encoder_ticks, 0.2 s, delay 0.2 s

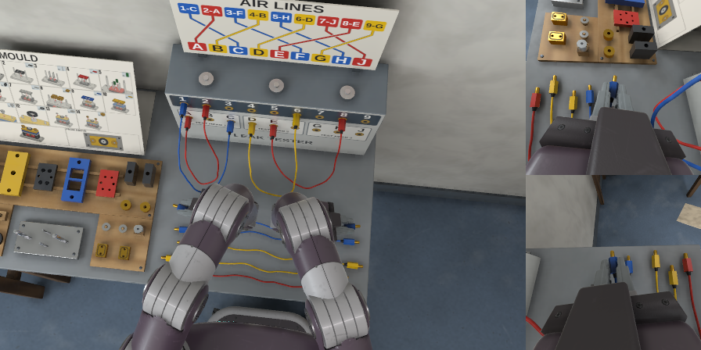R joints -25 55 26 91 113 -49 -11, 423 -194 74, 12 -72 -69, -99 -17 0, 15. L joints -21 54 25 94 106 -48 -8, 426 219 75, 14 71 -69, 98 -18 1, 15. Torso joints 784. Base. Camera 127 -17 1487, 28 3 -96, 11 -99 0
1767,2672,2339,3080,3329,1486,1921,15,1809,2664,2334,3119,3252,1507,1962,15,784,0,0,2048

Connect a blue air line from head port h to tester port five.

1724,2529,2418,3214,3125,1516,2007,0,1773,2501,2416,3266,3033,1523,2056,0,784,0,0,2048
